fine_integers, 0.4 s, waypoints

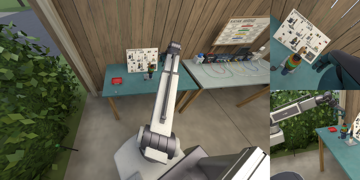R 545 -443 336, 0 -1 -100, 89 -45 0, 54, tips 15 13 122, 23 81 123, 6 82 123, -9 31 78, -18 32 70. Base. Camera 21 133 826, 56 -31 -77, -48 -88 0
54499,-44335,33557,26702,16481,-58,5399,1530,1291,12201,2332,8147,12295,617,8232,12274,-899,3144,7835,-1807,3177,7042,0,0,0

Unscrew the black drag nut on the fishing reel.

63883,-40812,33543,26436,16890,34,5414,1531,1262,12204,2328,8157,12294,613,8251,12277,-907,3126,7743,-1744,3210,7127,-28,-4,3
